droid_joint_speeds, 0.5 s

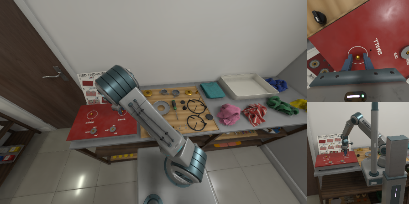R joints -55 44 -20 98 21 42 134, 471 350 92, 0 0 -100, -94 34 0, 33. Torso joints 553. Base. Camera -1 144 759, 63 -6 -78, -9 -100 0

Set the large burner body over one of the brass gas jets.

[0.32, -0.20, 0.06, 0.12, -0.14, 0.04, -0.63, 0.18, 0.000, 0.000, 0.000, 0.000]
